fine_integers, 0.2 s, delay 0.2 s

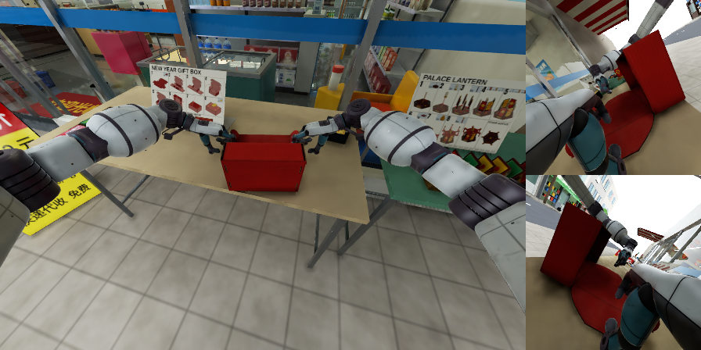R 829 -174 846, 2 37 -93, 2 93 37, 28, tips 25 25 133, 25 92 136, 9 54 92. L 829 164 845, -1 -39 -92, 1 92 -39, 29, tips 24 -24 132, 24 -93 135, 9 -55 93. Base. Head 0 48. Camera 227 0 1346, 67 0 -74, 0 -100 0
82861,-17379,84560,284,30735,5901,2788,2503,2488,13309,2463,9236,13576,861,5395,9231,82877,16435,84525,-109,-30748,6259,2939,2404,-2409,13239,2442,-9313,13500,866,-5464,9257,0,0,0,3,8368

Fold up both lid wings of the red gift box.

82783,-17416,84783,295,30739,5903,2917,2425,2381,13328,2481,9278,13548,861,5459,9278,82804,16432,84600,-109,-30743,6251,2984,2407,-2358,13337,2418,-9353,13502,867,-5466,9270,9,-3,-1,5,8366
